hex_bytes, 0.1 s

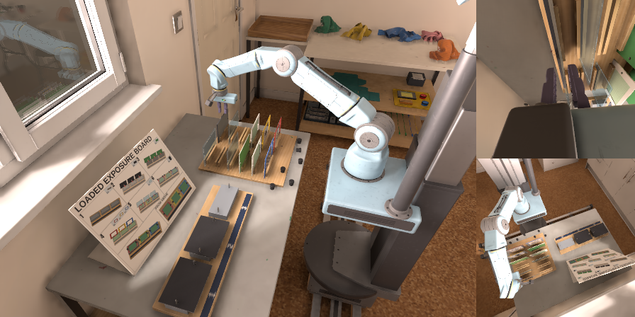R -91 780 1265, 0 100 0, 96 0 -29, 18. Base. Camera 1665, -1 65 76, 100 1 0

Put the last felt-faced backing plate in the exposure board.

8027FD805800800800BFF800800800
